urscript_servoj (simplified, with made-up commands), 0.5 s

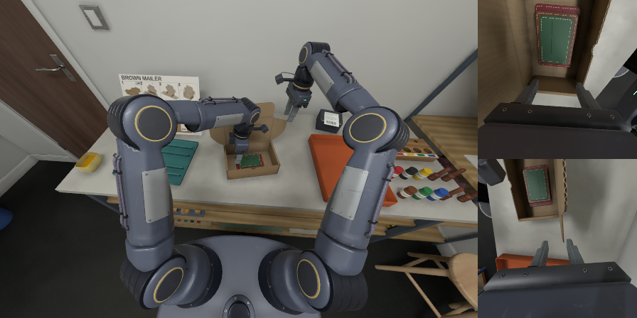R joints -2 47 19 42 -27 97 -86, 607 -183 231, -2 10 -99, 99 16 0, 36. L joints -26 44 6 82 -31 72 -35, 490 31 113, 2 17 -99, -98 -17 -5, 75. Torso joints 422. Base. Camera 48 2 649, 61 3 -79, 4 -100 0
right: servoj([-0.0346, 0.8144, 0.3287, 0.7351, -0.4753, 1.6926, -1.4985])
right: rq_move(172)
left: servoj([-0.4556, 0.7664, 0.1015, 1.4305, -0.5468, 1.2647, -0.6122])
left: rq_move(80)
set_torso([0.422])
set_base([0.000, 0.000, 0.0000])

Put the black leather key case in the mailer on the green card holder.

right: servoj([-0.0350, 0.8154, 0.3284, 0.7337, -0.4757, 1.6929, -1.4987])
left: servoj([-0.2457, 0.4956, 0.0929, 1.6637, -0.6011, 1.2132, -0.9607])
set_base([0.000, 0.000, 0.0001])
